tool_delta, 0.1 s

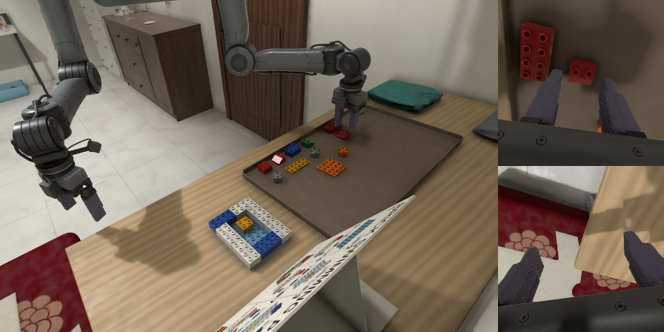R -441 482 494, 0 100 0, 91 1 -41, 94. L 286 506 850, -1 100 0, 65 0 -76, 44. Base. Camera 560, -5 61 79, 100 7 0

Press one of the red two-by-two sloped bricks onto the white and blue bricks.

R500500500 L501500502500500500500 B500500500
